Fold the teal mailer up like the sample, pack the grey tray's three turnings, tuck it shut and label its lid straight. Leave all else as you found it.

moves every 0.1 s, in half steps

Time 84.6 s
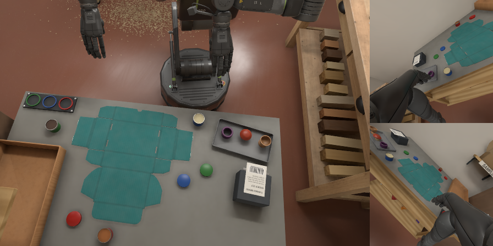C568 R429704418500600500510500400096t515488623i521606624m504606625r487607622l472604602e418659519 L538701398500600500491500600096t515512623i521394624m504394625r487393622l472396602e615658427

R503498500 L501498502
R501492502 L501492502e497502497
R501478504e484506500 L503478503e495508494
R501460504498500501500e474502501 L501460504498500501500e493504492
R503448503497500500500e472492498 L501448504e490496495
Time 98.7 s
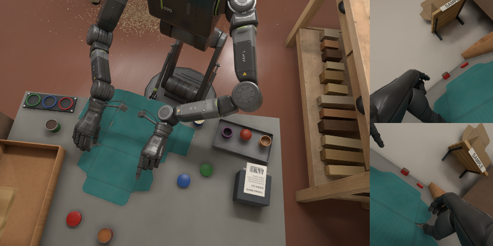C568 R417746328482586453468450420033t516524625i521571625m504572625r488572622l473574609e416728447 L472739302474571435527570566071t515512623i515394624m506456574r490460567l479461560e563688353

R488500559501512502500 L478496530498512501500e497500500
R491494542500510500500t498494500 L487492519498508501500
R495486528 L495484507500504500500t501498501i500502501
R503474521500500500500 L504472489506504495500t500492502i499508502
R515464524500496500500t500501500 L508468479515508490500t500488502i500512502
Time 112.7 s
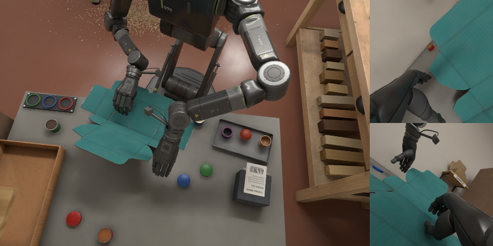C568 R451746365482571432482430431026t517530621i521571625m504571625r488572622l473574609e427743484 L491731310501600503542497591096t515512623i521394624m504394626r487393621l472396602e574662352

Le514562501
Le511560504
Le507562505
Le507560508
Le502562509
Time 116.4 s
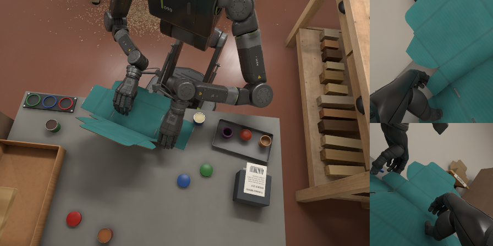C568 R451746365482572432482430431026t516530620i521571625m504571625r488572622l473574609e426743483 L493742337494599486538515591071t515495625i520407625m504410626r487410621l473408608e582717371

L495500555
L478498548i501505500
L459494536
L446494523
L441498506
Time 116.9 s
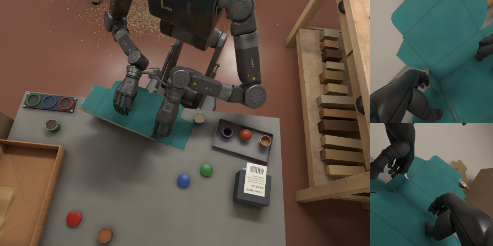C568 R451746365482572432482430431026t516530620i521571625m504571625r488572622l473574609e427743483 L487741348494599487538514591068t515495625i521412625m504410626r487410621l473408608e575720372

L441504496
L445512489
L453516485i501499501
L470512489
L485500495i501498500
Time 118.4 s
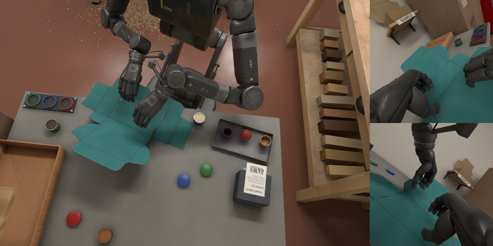C568 R457740378488580441484440422043t516513623i521571625m504571625r488572622l473574609e423741487 L471731352482597487572522566038t515480624i521428625m504427625r488426621l473425609e573715367

R549512571526490496500 L474506507492570512500t501487498i500506500m500503500
R538520559520492496500t500503500 L474508507493570514500t499506501i500495501m500498501
R524520540 L474524510495566515500
R511516522 L475540508495562518500
R504510510 L480552507497550518500i500498500
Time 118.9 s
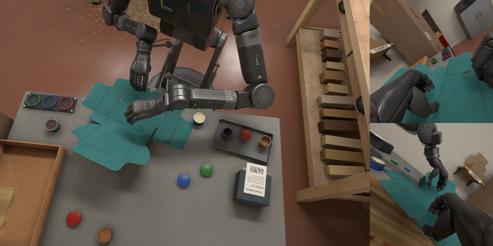C568 R467744394494589455488454412034t515522624i521571625m504571625r488572622l473574609e425741493 L463735355465593498593536508034t515478624i521429625m504428625r488427621l473425609e579708364

L484546503498536515500
L490530504499520508500
L496512501
hold
hold
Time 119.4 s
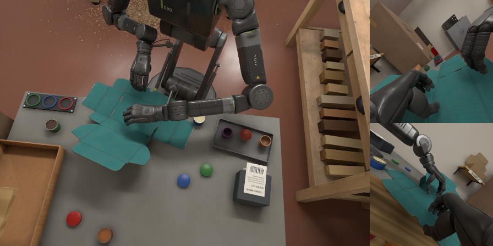C568 R467744394494589455488454412034t515522624i521571625m504571625r488572622l473574609e425741494 L460741355458591503590542492035t515478624i521428625m504428625r488427621l473425609e578708364

hold
hold
hold
R499500498
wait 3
R502504506500502500500 L500504506500502500500
R505512509500504500500 L499510511500504500500
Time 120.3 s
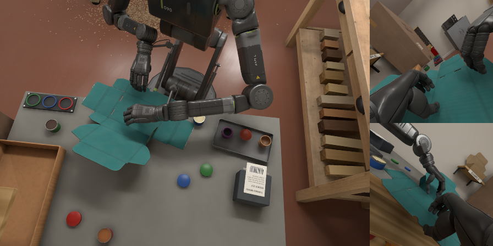C568 R467745395493589455487454412034t515522624i521571625m504571625r488572622l473574609e425741494 L460742356458591504590542492035t515478624i521428625m504428625r488427621l473425609e578709364

R505522509 L499520511500504500500
R501526502500504500500 L499526508500504500500
R495524491e496500498 L498528504e498508504
R491514481 L498526501e500506503
R486500475503500500500 L500526500t500502501
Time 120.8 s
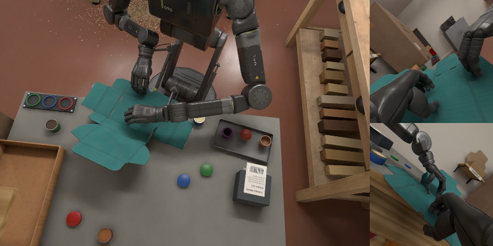C568 R467750393492589455485455412034t515522624i521571625m504571625r488572622l473574609e426742495 L461746357458591504590542490031t515474623i521428625m504428625r488427621l473425609e578710365

R485486471504502499500 L498526501
R482468473507504499500 Lt500507502
R480454475509504498500 L497522503t500510503
R479446473513506497500t500506499 Lt501513503
R478448466513506497500t501509499 Lt501516503
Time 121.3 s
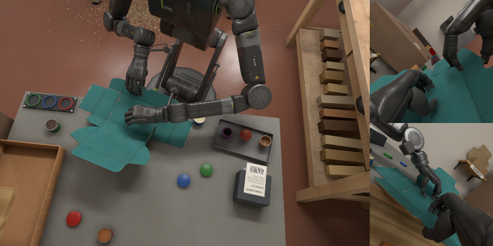C568 R463742388492593463481462409041t514515625i521571625m504571625r488572622l473574609e426743484 L460747357458591504590542490026t513469623i521428625m504428625r488427621l473425609e578710365

R476454457513506497500t501511499 Lt502518503
R469464450513506497500t501512499 Lt503520503
R465478445516508497500t500513499e497486420 Lt503522503
R463490442514508498500t500513498e495484430 Lt504523503
R463506442513506497500t499512498 Lt504525503
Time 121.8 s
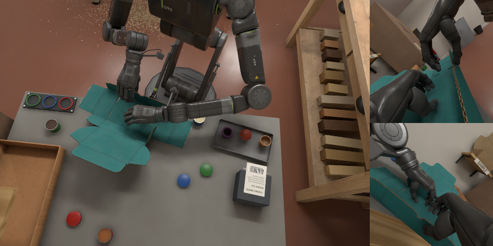C568 R456736376493596475475474407034t517522625i521571625m504571625r488572622l473574609e427741465 L460747357457590504590543490027t514471623i521428625m504428625r488427621l473425609e577710365

R463520445510506496500t498510498 Lt504526502
R466532452509506498500t497508498 Lt505527502
R470540460504508499500t496507499 Lt505529502
R477542470503506500500t496506499 Lt505530501
R479546479501506502500i501502500 Lt505531501
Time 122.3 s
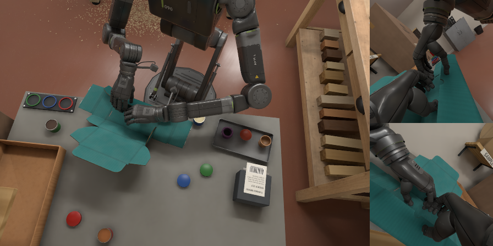C568 R452741368495598480470479407036t517520624i520570625m504571625r488572622l473574609e427739459 L460746357457590503590543490030t514474624i521429625m504428625r488427621l473425609e577710365

R484540490503502503500t495511499 Lt505531501
R491526502503500503500t495512499 Lt506531500i500498500
R499510514501498502500t494512499i501502501 Lt506531500
R507494523501498502500t495507500i500498501m500497500r500497500l500497500 Lt505532500
R512484529503496500500t497506500i500492500m500491500r500491500l500492500
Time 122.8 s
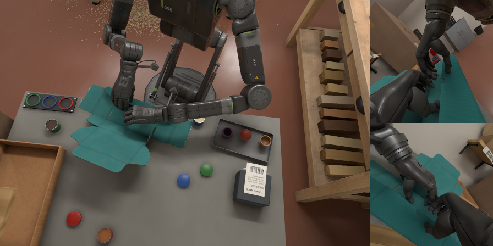C568 R453740371495598483470483406028t514528624i521571626m504570625r488570622l473572609e428740459 L460746356457590504590543490034t518477624i521427625m504428625r488427621l473425609e577710365

R515480529504496499500t500501500i500487500m500488500r500488500l500489500
R512488526507498499500t501505499i500497499m500500499r500496500l500496500 Lt502530499
R508498522509500498500 Lt501530499i500501500
R507504518511500498500t501510498i500499498m500501499r500500499l500499500 Lt501529499
R506506516513500497500t501508499r500496500l500496500
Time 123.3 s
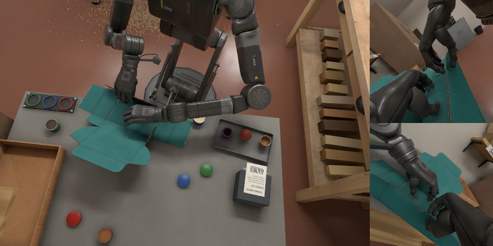C568 R455738378497600491471490405016t515534623i521564624m504565625r488563621l472565609e429740458 L459746357457590504590543490034t516478624i521428625m504428625r488427621l473425609e577710365

R508506515512500495500i500496500 Lt501528500
R506506516510500496500 Lt501527500
R506506516510500496500t500503499m500499500
R505504512510500496500t500504499i500498500m500498500r500499500l500499500 Lt501526500
R502502506t500505498i500497499 Lt502525500
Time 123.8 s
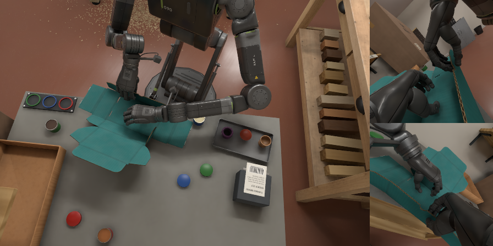C568 R457740382500600499470499404007t515539622i521560625m504562624r488559622l472561609e431740457 L460746357457590504590543490034t516477623i521428625m504428625r488427621l473425609e577710365

R500502503503500500500t501506498i499496499m500498500r500499500l500499500 Lt502524500
Rt501506498m500498500r500499500l500499500 Lt502523500
R499500498t501507498i500497499l500499500 Lt501523500
Rt501507498i500497499m500498499r500499500l500499500 Lt502521501
Rt501508497i500496498m500498499r500499500l500499500 L504524505t502520501
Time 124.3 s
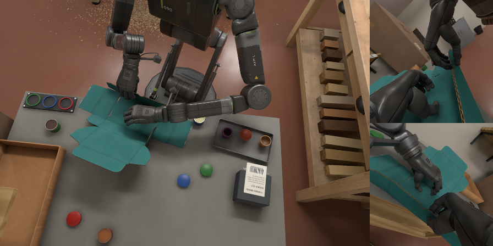C568 R457740382500600500470500404001t516543621i521558624m504559624r488558622l472560609e431741457 L460746357458590504590543490033t516477622i521428625m504428625r488427621l473425609e577710365

Rt501509497i500495498m500498499l500499500 L504516505
Ri500494499m500498500r500499500 L504504505t502519501
Rt501510496i500494498 L507482505
Rt501511495i499492497m500497499r500499500l500499500 L513458502t502515501
Rt501513495i499491497m500497499r500498500l500498500 L526432499t501507501
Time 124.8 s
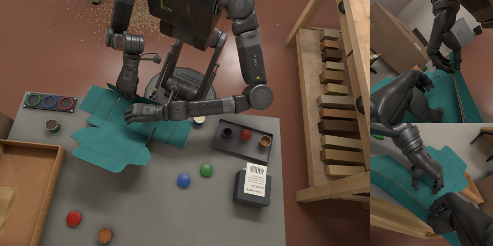C568 R457740382500600500470500404000t516544621i521558624m504558624r488557622l472559609e431741457 L461741357458591505590542490050t518493623i521428625m504428625r488427621l473425609e578709364

Ri499490497 L540416500500502503500t498491501
Rt502515494m500497499 L561424506502504506500t497487501
Rt502516493i500488496m500496499r500496498 L577444515504510510500t498488501
Rt502518492i500487495m500495498l500499500 L593470528505516514500
Rt502519491i500486495m500494498 L605484535503520519500
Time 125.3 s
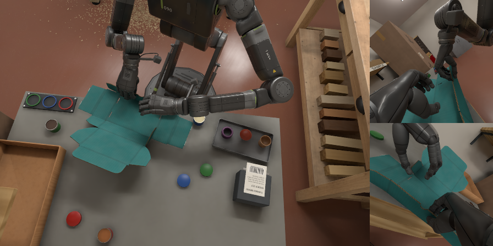C568 R457740382500600500470500404000t516544622i521557625m504557624r487555622l472557609e431740457 L479727360452587510586549484036t516480624i521428625m504428625r488427621l473425609e594702367

L609496540504522520500
Rt502520490r501497499l501499500 L605502538504522520500
Rm501495498 L587510533506518516500
L562514525505512512500
L533516516502508506500e524492521
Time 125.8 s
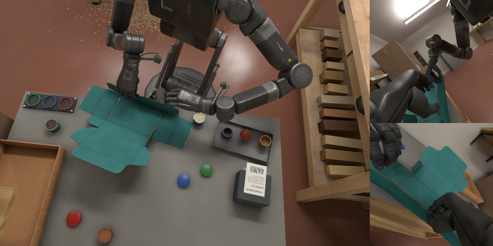C568 R457740382500600500470500404000t516544622i522557625m504556624r488555622l473556609e431740457 L501728369442579520575561474036t516479624i521428625m504428625r488427621l473425609e614700382

L514512507
L501506502
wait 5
Ri498486494r500498499
L497500503
hold
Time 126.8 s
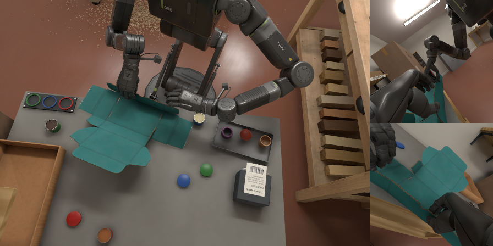C568 R457740382500600500470500404000t516544622i520557625m504556624r487555622l473556609e431740457 L502729369442579521574561474036t516479624i521428625m504428625r488427621l473425609e615700383

hold
L497498500
hold
L497500500
L494506500500498500500
L489514496500496500500
L482522492500494500500
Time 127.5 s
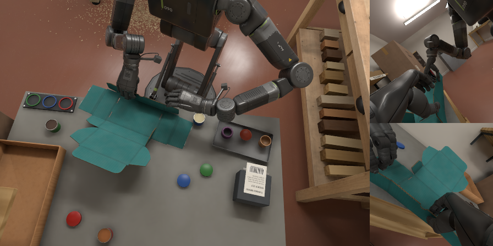C568 R457740382500600500471500404000t516544622i520557625m504556624r487555621l473556609e431740457 L501731369442579520575561474036t516479624i521428625m504428625r488427621l473425609e614701383

L477526486500492500500
L475522474
L473514463500496500500
L465506456
Rm500494497r500499500 L457502460t499499500
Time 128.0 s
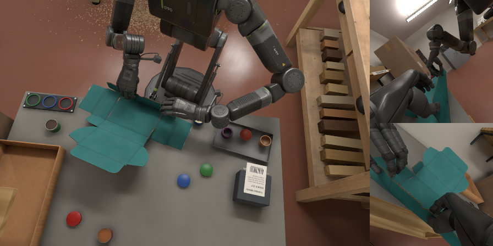C568 R457740382500600500470500404000t516544622i520557625m504556624r487555621l473556609e431740457 L495736362441579518576562478036t516479625i521428625m504428625r488427621l473425609e608707380

L450500470t498499500
L445498482
Rm500495498r501497499 L442498500e458512476
L442498516e463508479
L448498529e473508487
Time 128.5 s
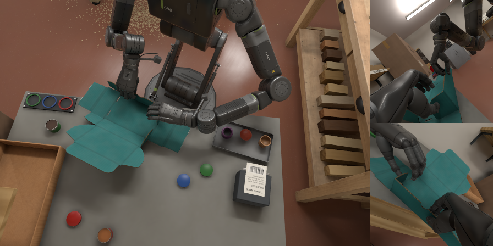C568 R457740382500600500470500405000t516544622i520557625m504556624r488554621l473556609e431741457 L483736358441579518576561478036t514480625i521428625m504428625r488427621l473425609e596711374

L456498541t500498499e478508493
L470498548e490504498
L480496547t501497499e499500498
L489488530
L497476508t502498500
